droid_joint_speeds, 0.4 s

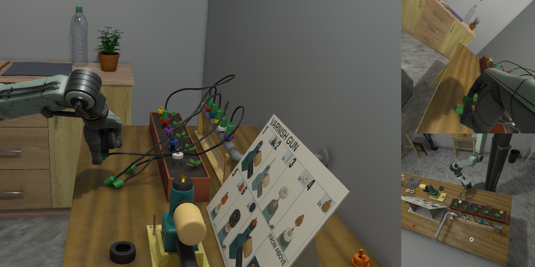R joints -30 5 102 41 -106 -93, 351 304 74, 5 10 -99, -68 73 3, 3, tips 22 39 128, 24 70 130, 8 54 76, -13 51 68. Torso joints 726. Base. Camera 1332 -272 564, -69 64 -33, 66 74 7

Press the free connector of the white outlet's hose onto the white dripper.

[0.09, -0.06, 0.14, 0.19, 0.42, -0.43, 1.00, 0.000, 0.000, 0.000, 0.000, 0.000, 0.000, 0.000, 0.000, 0.000, 0.000, 0.000, 0.000, 0.000, 0.000, 0.000, 0.000]
